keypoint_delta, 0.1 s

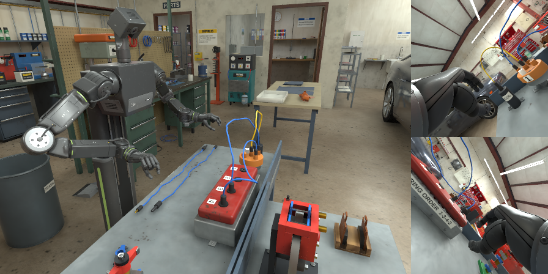R -208 481 893, 46 73 -50, 71 -64 -28, 20, tips 13 17 104, 13 61 105, 6 37 63, -8 34 55, -18 33 50. L 53 459 1409, 70 69 -14, -66 72 23, 35, tips 13 -16 104, 20 -64 105, 5 -64 105, -8 -34 55, -18 -32 50. Base. Camera 647, -1 35 94, 100 2 0

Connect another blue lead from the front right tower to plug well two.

R502528522438507482454516478t500500501i500501500m500500500r500500500l500500500 L473531501478511567494521552t500501500i501500500m500501500r500500499l500500500 B500500500
